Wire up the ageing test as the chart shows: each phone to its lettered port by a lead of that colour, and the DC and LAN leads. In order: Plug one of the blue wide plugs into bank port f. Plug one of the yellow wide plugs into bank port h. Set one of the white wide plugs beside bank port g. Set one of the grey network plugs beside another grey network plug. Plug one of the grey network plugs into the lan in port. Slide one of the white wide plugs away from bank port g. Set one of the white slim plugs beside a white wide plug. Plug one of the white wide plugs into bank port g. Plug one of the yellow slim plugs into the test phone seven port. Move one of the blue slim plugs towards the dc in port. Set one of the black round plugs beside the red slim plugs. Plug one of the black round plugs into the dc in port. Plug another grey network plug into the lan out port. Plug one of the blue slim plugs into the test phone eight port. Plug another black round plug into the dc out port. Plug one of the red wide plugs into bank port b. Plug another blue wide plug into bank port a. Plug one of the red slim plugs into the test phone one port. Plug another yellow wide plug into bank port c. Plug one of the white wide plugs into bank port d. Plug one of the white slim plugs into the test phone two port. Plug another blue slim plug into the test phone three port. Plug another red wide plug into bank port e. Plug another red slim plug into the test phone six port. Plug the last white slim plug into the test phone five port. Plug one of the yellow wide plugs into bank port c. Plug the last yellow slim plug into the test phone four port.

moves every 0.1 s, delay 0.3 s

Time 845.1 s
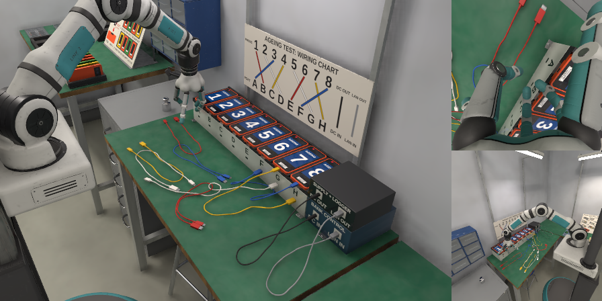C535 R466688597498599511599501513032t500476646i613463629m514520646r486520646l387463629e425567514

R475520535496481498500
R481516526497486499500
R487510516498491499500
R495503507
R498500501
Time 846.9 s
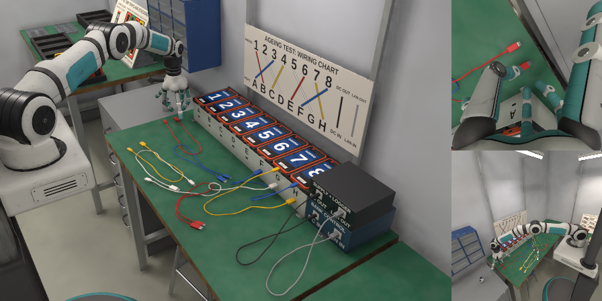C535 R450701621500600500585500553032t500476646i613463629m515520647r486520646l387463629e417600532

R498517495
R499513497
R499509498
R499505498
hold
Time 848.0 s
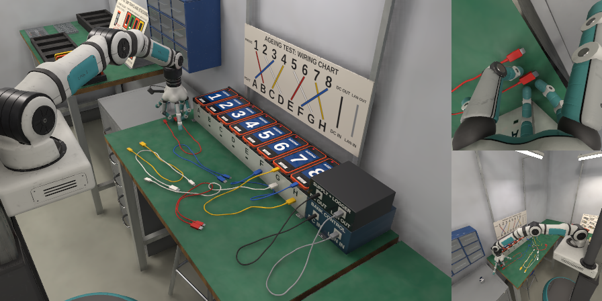C535 R450712618500600500585500552030t500478647i613463629m514519646r487519647l387463629e417604532

Rt500505500m497496500r503496500
Rt500505500m497496500r503496500
Rt500501500m500499500r500499500
Rt500507495i499501501m496495496r504494496l501500501
Rt500514491i496502503m493489492r508489492l504501504
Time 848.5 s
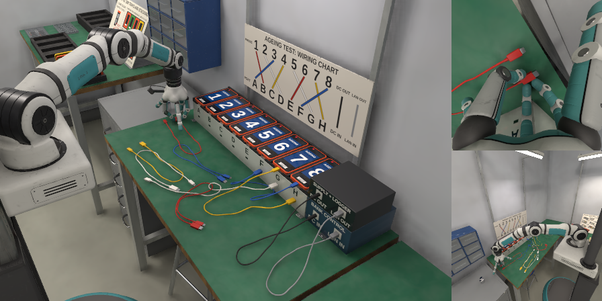C535 R450712618500600500585500552017t500484647i613463629m510514647r490514647l387463629e417604532

Rt500519488i493502506m490486490r510486490l507502506
Ri494502505l507502506
Ri494502505m492487492l506502505
Ri494502505r508486491l506502505
Ri494502504m493487492l506502505
Ri494502504
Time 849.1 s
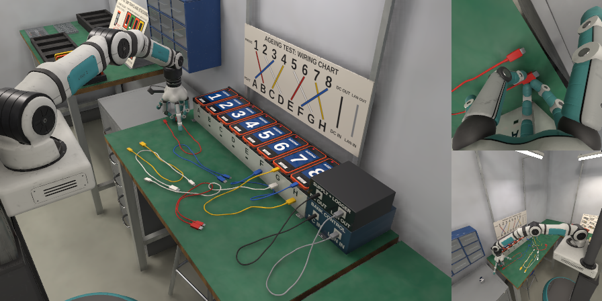C535 R450712618500600499585500552013t500486646i608465634m508513645r492513646l392465634e417604532

hold
R499497498i495502503r507486491
R499493498500501500500
R496485492501505500500
R491477480500511500500t500513492i497501502m494490493r507490493
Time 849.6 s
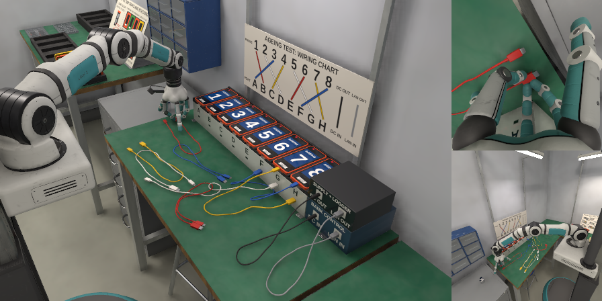C535 R450712618500600500585500552013t500487646i598468641m508513646r492512646l400467640e417604532

R486470470500518500500
R482472462500523500500
R481478459500528500500
R480484457500532500500
R480488457499534500500
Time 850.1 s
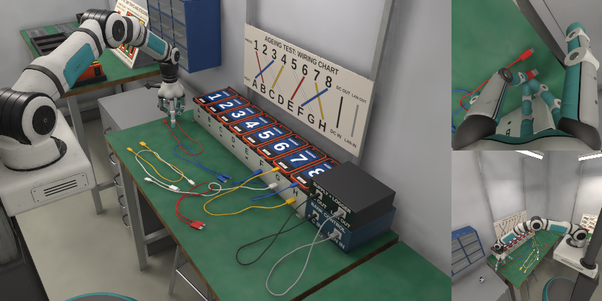C535 R446704611500600500593500538006t500490644i593470644m506509644r494509644l400467640e416587529

R481490459499535500500
R483493463499535501500
R485497468500535501500
R486501473500535500500
R487503475499535500500
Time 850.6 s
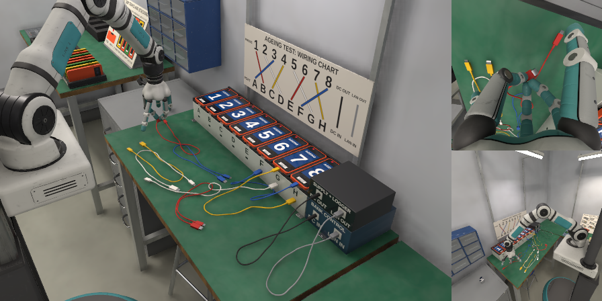C535 R436695589501600500598499479006t500490645i593470644m506509644r494509644l400467640e410563518

R490505478499535500500
R495508483500536500500
R501514491500534500500
R509518499500532500500
R515520505500527500500
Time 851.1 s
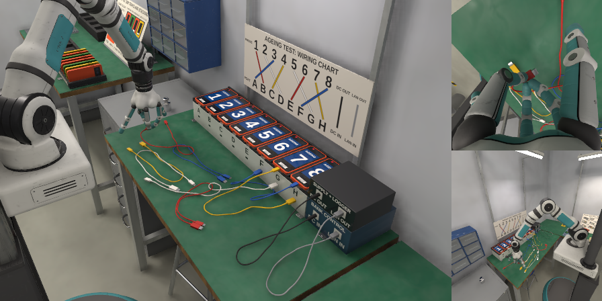C535 R429696575500600500565500424006t500490645i593470644m506509644r494509644l400467640e407556513

R519518509500519500500
R520516510500513500500
R519513509500509500500
R517510507501506500500
R515507504501503499500
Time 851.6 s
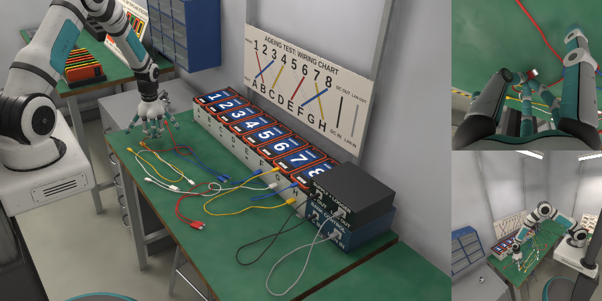C535 R434706575500600499517499401006t500490645i593470644m506509644r494509644l400467640e412563517

R510504501
R505502499
R503502499500500500500
hold
hold
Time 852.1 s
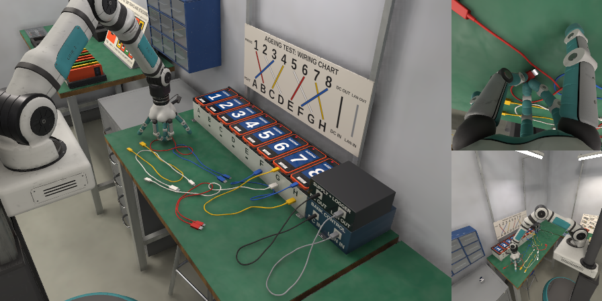C535 R443711579500600500507500400006t500490645i593470644m506510644r494510644l400467640e417569520

hold
Rt500511492i503499498m495491494r506491493l499500499
Rt500502497i509497494m500498498r501497497l494498495
Rt500491501i517494488m505505501r495505501l493498494
Rt500487503i515495488m507508502r493508502l490497492
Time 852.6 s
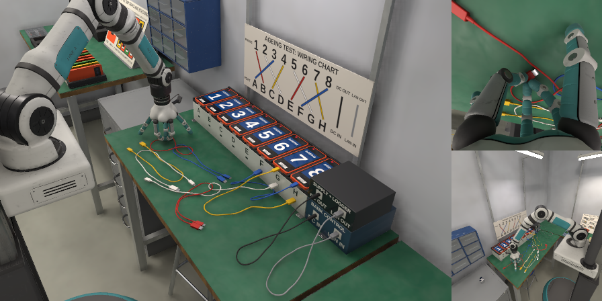C535 R443711579500600500507500400006t500490644i593470644m506510644r494510645l400467640e417570520

Rt500486505l491497492
Rt500488505i504499496
R499497498t500492502m502502501
R498491498t500495501i504499497
R497484498500499500500t500499499m501501500r499501500
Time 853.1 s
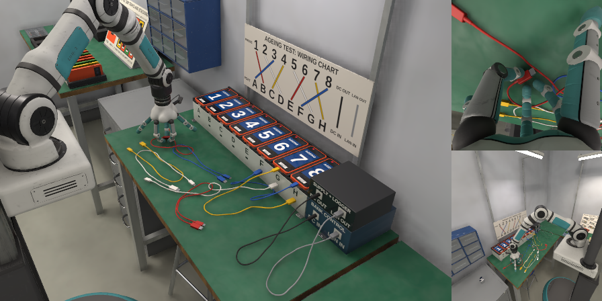C535 R444712579500600500507500400027t500478647i608465634m512517646r488517646l390464631e417570520

R496477498500496499500t500502499i504498496m501501500
R495476499501489498500t500503499i503499497r499501500
R494481499501479496500
R494486497501472495500
R493489497501469495500
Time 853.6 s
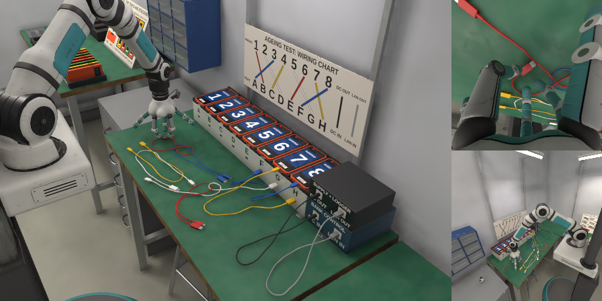C535 R442705579501600500511500401033t500474647i611464631m514519646r486519646l388463629e416566518

R493490496501467494500
R494492495500467494500
R494492495499467494500
R495493495499467493500
R495494494499466493500
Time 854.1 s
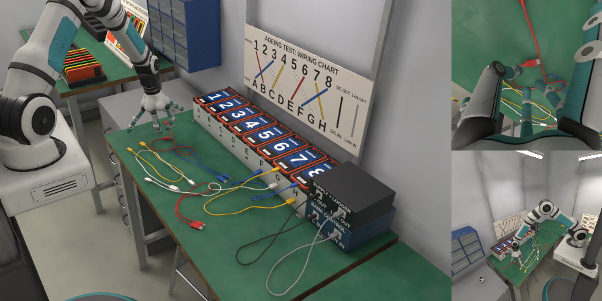C535 R439698578510599505562498421032t500475647i613464629m514519647r486519646l388463629e410558514

R496495493497467493500
R497495493496467493500
R497496493496467493500
R498496493496468492500
R499497493495468492500
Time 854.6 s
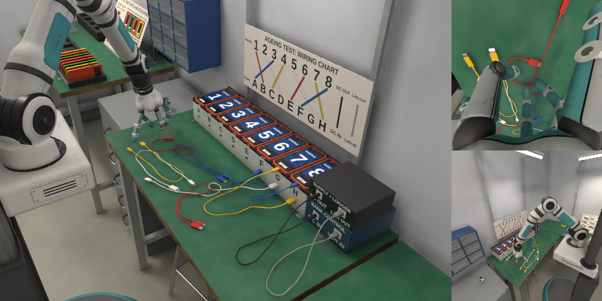C535 R437695576518598510595485473032t500475647i613464629m514519647r486519646l388463629e406553511

R500497494495468492500
R500497494494468492500
R501497494494468492500
R502498494493468492500
R503499494492468491500
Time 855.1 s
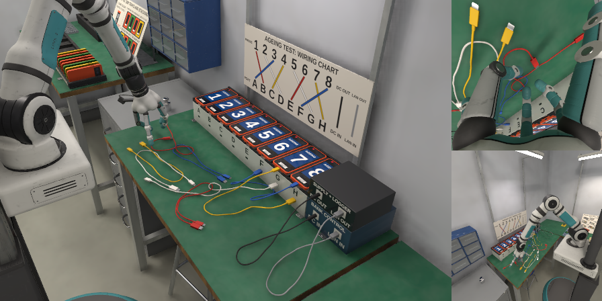C535 R437694573525596514590472534032t500475647i613464629m514519647r486519646l388463629e404550508

R503499495492467490500
R503499496492467490500
R503499496491468491500
R504500497491469490500
R504500498491469490500
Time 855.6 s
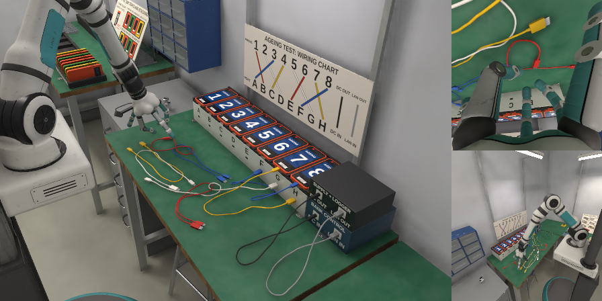C535 R438694571531593518547469583032t500476647i613464629m514519647r486519646l388463629e403549507

R504500498490469490500
R504500498490469489500
R504501499490470489500
R503501501489470489500
R503501502489470489500
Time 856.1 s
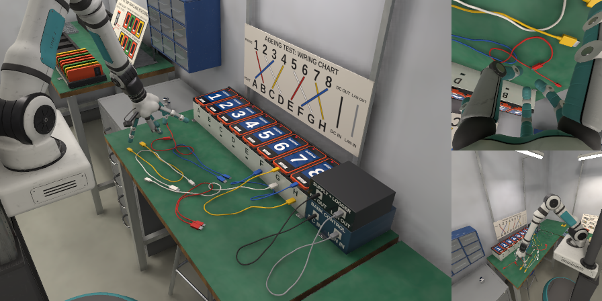C535 R441694570536591521486483598032t500476647i613464629m514519647r486519646l388463629e403549507

R503502501489471489500
R502503501488471489500
R501503503488471488500
R501503504488471488500
R500504503488471487500
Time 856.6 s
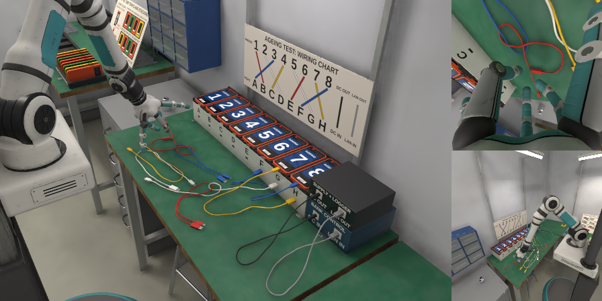C535 R443695571542588524435510575032t500476647i613464629m514519647r486519646l388463629e403550509

R500504503488471487500
R499505504487471487500
R498506504487471486500
R497507504487472486500
R497507504487473486500
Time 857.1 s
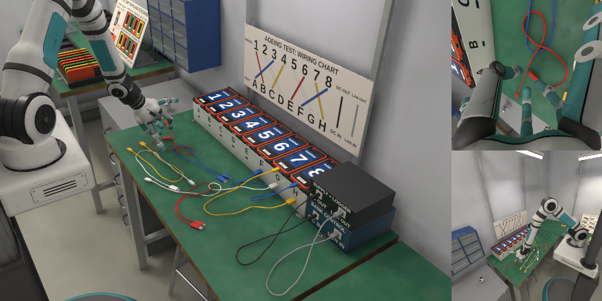C535 R443698574547583529412541525032t500476647i613464629m514519647r486519646l388463629e402553512

R496508503487474486500
R496507502489478487500
R497505501493485491500
R499502501496491495500
hold
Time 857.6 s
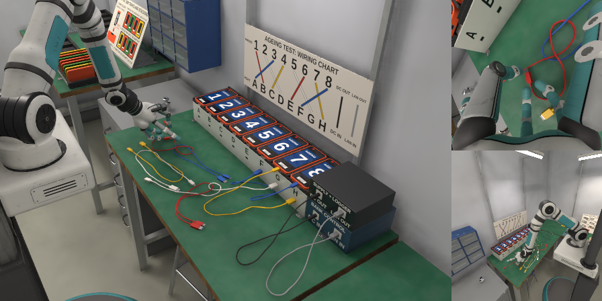C535 R442702577552578534428562469032t500476647i613464629m514519647r486519646l388463629e401558517

hold
hold
R499500501500506500500
R499502503500512500500
R498504505500516500500
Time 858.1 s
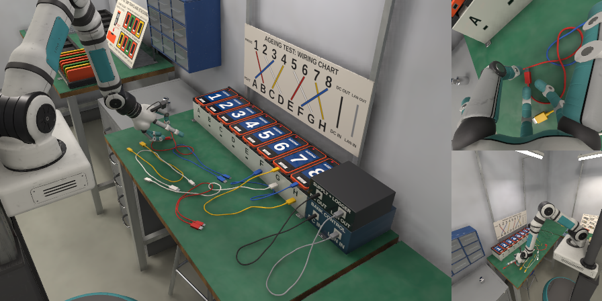C535 R442703577554577535436564457032t500476647i613464629m514519647r486519646l388463629e400560519

R499504505500518500500
R498504505500518500500
R498504505500516500500
R498507502500510500500
R500509500t500502500m499499500r501499500
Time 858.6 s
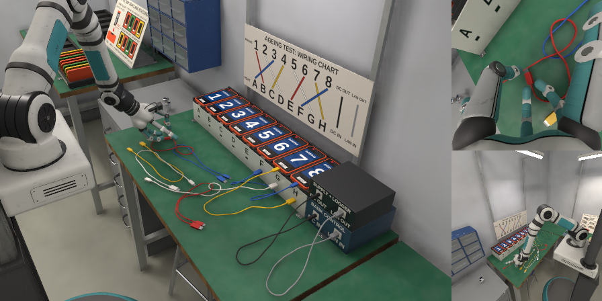C535 R441705580561577521428564475032t500476647i613464629m514519647r486519646l388463629e397564522

R500507499t500503499i499500501m499498499r501498499l500500501
R499503499t500506498i495501504m497496498r503496498l503501503
R499501498t500502500i500499500m499498500r501498500l500500501
R499500498i501500499m500500501r500501500
R499501499t500502499i499501501m499498499r502498499l502501502
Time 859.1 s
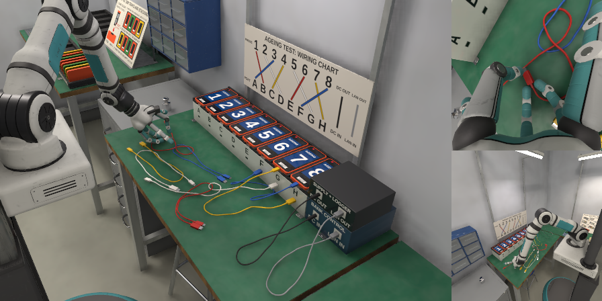C535 R441710581563577513425564483029t500478646i612464630m513518646r486518646l387463629e396570526

R499501499t500501501i501500499m499499501r501500501l499500499
R498501498t500503501m498498501r501499502
R498501498t500503501m498499501r501499502
R498502498t500505500m497498501r502498501
R498502498t500505500m497498501r503498501
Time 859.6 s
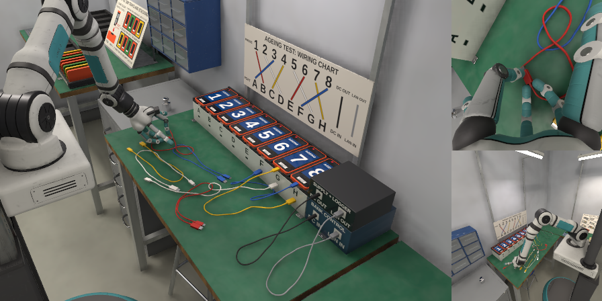C535 R440710581563577513425564483022t500481646i611464631m512514646r489515645l389464630e396571527

R498503498t500504500m497498501r504498501
Rt500504500m497498501r504498501
R499502498t500502499m498500500r502501500
R499503498t500506497i497501503m496498498r504499498l503501503
Rt500508496i494502505m494496497r506497497l506502505
